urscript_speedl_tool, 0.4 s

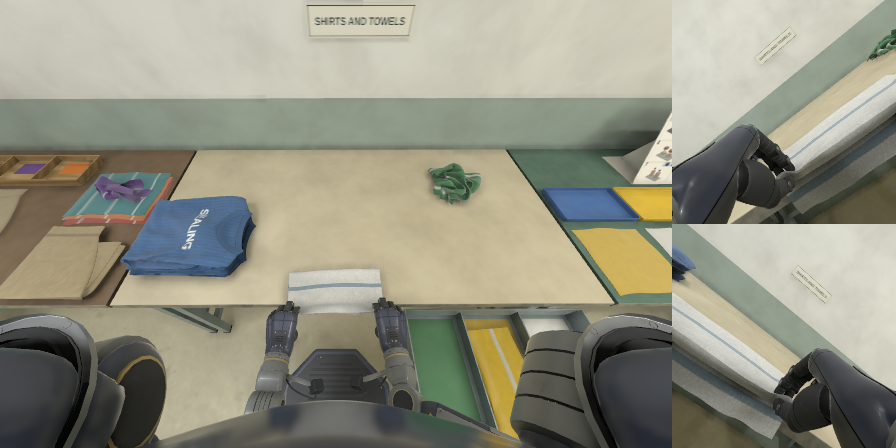R 121 686 179, -4 79 61, -5 -61 79, 1, tips 15 40 123, 20 56 126, 4 57 126, -13 50 122, -27 51 109. L -119 686 171, 3 79 62, -3 62 -79, 1, tips 14 -39 124, 21 -55 127, 4 -55 126, -13 -48 122, -28 -49 109. Base. Head 0 54. Camera 1515, 0 81 58, 100 0 0

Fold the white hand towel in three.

speedl(in_tool([0.000, 0.000, 0.000, 0.00, 0.00, 0.00]), a=5) # right
rq_move(203) # right
set_thumb([-0.004, -0.067, 0.015]) # right
set_index([0.004, 0.058, 0.010]) # right
set_middle([-0.001, 0.049, 0.006]) # right
set_ring([0.000, 0.042, 0.000]) # right
set_little([-0.003, 0.050, 0.002]) # right
speedl(in_tool([0.000, 0.000, 0.000, 0.00, 0.00, 0.00]), a=5) # left
rq_move(205) # left
set_thumb([-0.005, 0.073, 0.018]) # left
set_index([0.003, -0.064, 0.012]) # left
set_middle([-0.001, -0.049, 0.007]) # left
set_ring([0.000, -0.044, 0.003]) # left
set_little([-0.004, -0.047, 0.003]) # left
set_base([0.000, 0.000, 0.000])
set_head([0.00, 0.00])
